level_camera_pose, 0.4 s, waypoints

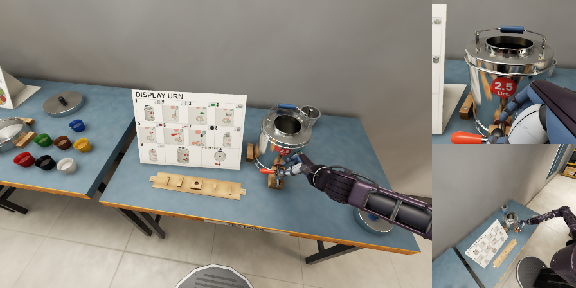R 228 542 333, -56 80 24, 39 0 92, 13, tips 13 21 104, 13 57 105, 6 36 60, -8 35 52, -18 33 48. Base. Camera 676, 0 78 63, 100 0 0
R557636333444580524539500592013t500500500i500500500m500500500r500500500l500500500 B500500500

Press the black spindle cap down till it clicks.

R557634333444580524539500592012t500501500m499500502r500499503l501500501
